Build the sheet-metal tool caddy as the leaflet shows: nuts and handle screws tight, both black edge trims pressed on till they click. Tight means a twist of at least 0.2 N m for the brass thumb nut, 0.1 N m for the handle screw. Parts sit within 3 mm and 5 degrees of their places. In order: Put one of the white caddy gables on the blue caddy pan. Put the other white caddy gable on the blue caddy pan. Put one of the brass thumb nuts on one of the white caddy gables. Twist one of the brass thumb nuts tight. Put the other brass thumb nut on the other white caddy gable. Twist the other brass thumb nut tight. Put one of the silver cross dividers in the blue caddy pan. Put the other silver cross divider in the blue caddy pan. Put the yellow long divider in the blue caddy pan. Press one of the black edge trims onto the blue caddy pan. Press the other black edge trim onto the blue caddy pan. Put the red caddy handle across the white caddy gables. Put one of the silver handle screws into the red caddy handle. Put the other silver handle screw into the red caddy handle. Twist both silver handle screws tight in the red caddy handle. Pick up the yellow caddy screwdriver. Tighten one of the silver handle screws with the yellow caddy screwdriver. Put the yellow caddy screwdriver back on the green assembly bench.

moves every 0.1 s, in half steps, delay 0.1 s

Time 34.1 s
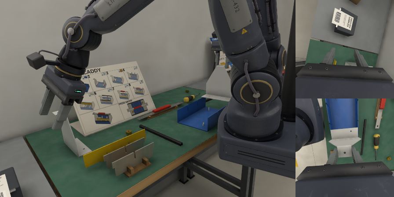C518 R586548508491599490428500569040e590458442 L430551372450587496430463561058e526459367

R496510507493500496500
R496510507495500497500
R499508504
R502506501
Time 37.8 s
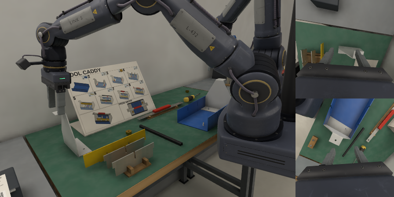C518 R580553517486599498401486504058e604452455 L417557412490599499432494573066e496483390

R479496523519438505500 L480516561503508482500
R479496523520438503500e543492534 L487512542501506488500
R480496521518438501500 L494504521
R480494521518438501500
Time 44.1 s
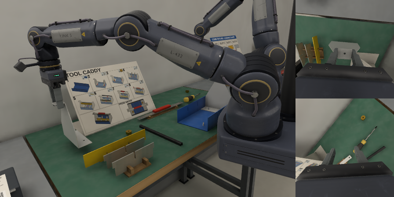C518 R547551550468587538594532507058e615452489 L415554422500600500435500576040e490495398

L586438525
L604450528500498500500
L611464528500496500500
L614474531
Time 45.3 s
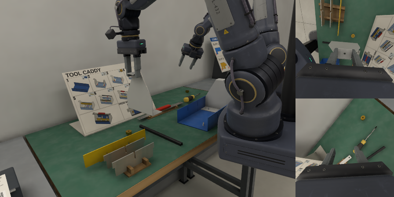C518 R547551551468587538594532507058e615453489 L486538441500600500431500572040e531456381

L618496532501498498500
L614498531501498498500
L612500530501498498500
L614504531500498500500
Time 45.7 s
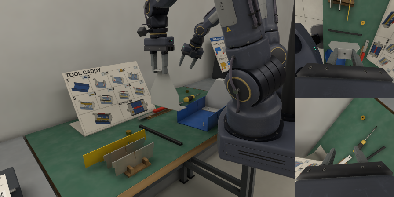C518 R547551551468587538594532507058e615453489 L511538448500600500429500571040e537454378

L612510530500496500500
L595516525e517494521
L573522522
L543530518501500498500
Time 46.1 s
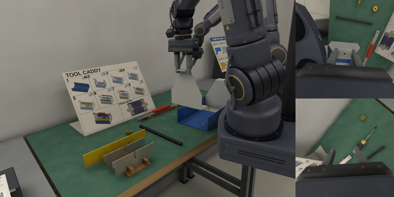C518 R547551551468587538594532507058e615452489 L532542454500600500428500570040e541452382

L521536514
L509524506
hold
hold
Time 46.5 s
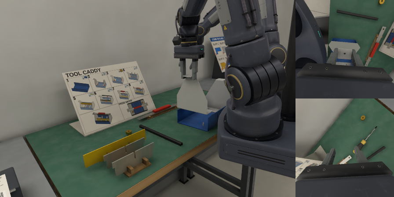C518 R547551551468587538594532507058e615452489 L535548456500600500428500569040e540453386

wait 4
L501498498
L499498498
hold
hold
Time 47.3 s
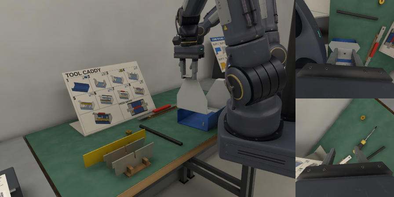C518 R547551551468587538594532507058e615452489 L535548456500600500428500570040e540453386

hold
L507504496503498503500
L513508491507498504500
L511510490505500503500
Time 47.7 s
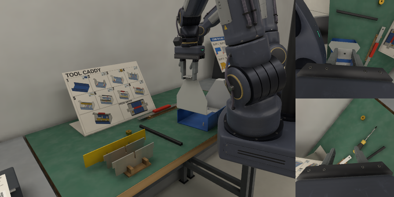C518 R547551551468587538594532507058e615452489 L536549455498600503427497569040e541452385

L506510493
L503506497
L503504497
L502504499499500498500
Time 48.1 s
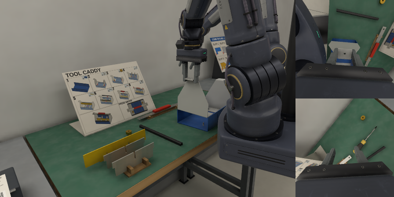C518 R547551551468587538594532507058e615452489 L536551454498600503428496569040e541452385

L499508502497500495500
L498514501495500495500
L496518501
L498524499
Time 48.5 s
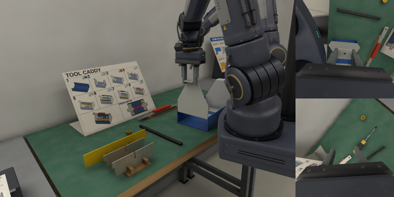C518 R547551551468587538594532507058e615452489 L536554455500600501428500569040e540453388

L500532500
L500530500
L501524498
L501516498
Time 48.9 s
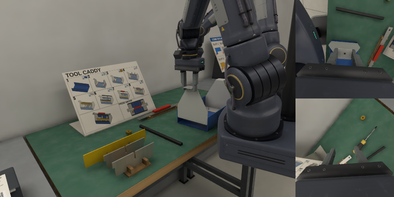C518 R547551551468587538594532507058e615452489 L535561455501600501428500569040e538454393

L501512498
hold
L501500498
hold
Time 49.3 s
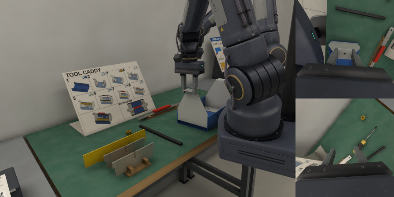C518 R547551551468587538594532507058e615452489 L535563455501600501428500569040e538454394

hold
L502504499
L502512499
L501512498
L501510498500500500518
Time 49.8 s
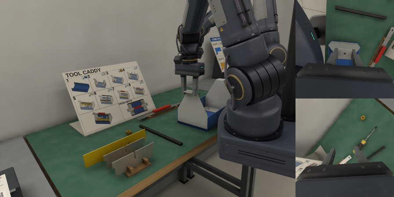C518 R547551551468587538594532507058e615452489 L535565455501600501428500569040e537455396

hold
hold
hold
hold
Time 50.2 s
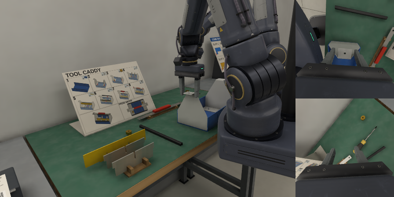C518 R547551551468587538594532507058e615452489 L535566455500600501428500569058e537455396

hold
R505516512499500496488 L501476498
R509538527498502491500 L497450497
R514558547499504489500 L474438489503508505500
R516566562498504485500 L445446481505516512500
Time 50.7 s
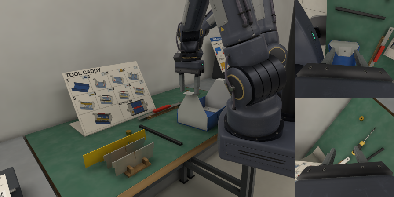C518 R548557555472588537596528506046e606455493 L534559455500600501428499570058e538453389

R520570574496504482500 L417462471507524519500
R522570580496506482500e428548559 L393480467510532525500
R523568583498506483500 L384488463509534527500
R523568583499506481500 L380490460507534529500
